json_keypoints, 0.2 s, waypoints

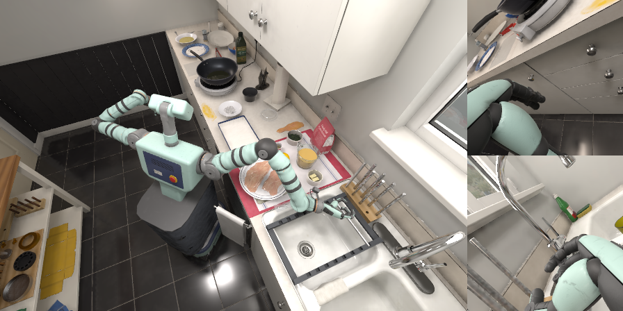R 137 -859 1047, 73 -69 0, -69 -73 -1, 15, tips 14 20 90, 14 59 91, 5 36 62. L 391 360 963, 1 0 -100, -100 0 -1, 81, tips 13 10 103, 18 -89 104, 3 -89 105. Base. Camera -379 -600 1906, 52 28 -80, 42 -91 -5
{"right": {"points": [49.5, -777.1, 1046.8, 148.7, -846.9, 1047.2, 124.9, -872.1, 1047.0], "thumb": [14.0, 20.2, 90.5], "index": [14.4, 58.6, 91.1], "middle": [5.4, 36.3, 62.5]}, "left": {"points": [390.6, 359.9, 1082.5, 341.0, 359.9, 962.3, 441.6, 360.0, 962.8], "thumb": [12.8, 10.3, 103.3], "index": [17.8, -89.0, 104.3], "middle": [3.4, -89.5, 105.3]}, "base": [0.0, 0.0, 0.000]}

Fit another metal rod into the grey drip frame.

{"right": {"points": [55.5, -776.7, 1047.0, 154.7, -846.4, 1046.8, 130.9, -871.7, 1046.8], "thumb": [14.1, 20.2, 90.5], "index": [14.9, 59.3, 91.3], "middle": [5.4, 36.8, 61.8]}, "left": {"points": [396.8, 360.4, 1080.1, 346.4, 360.3, 960.1, 447.0, 360.5, 960.1]}}
